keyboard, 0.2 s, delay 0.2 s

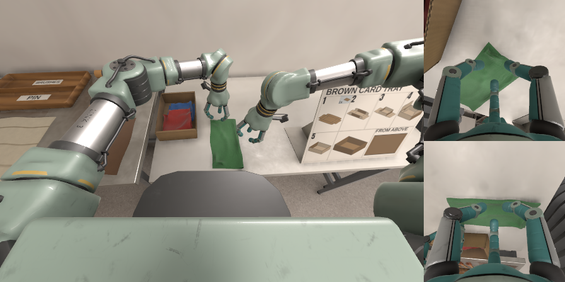R 145 469 335, -14 99 8, -48 1 -88, 33, tips 0 -24 146, 21 12 147, -21 12 146. L 28 494 463, 2 100 -2, 30 1 95, 42, tips 0 29 147, 25 -14 147, -25 -14 147. Base. Head 0 57. Camera 1351, 0 84 54, 100 0 0

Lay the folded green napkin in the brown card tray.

R> x1 L> a3 f10
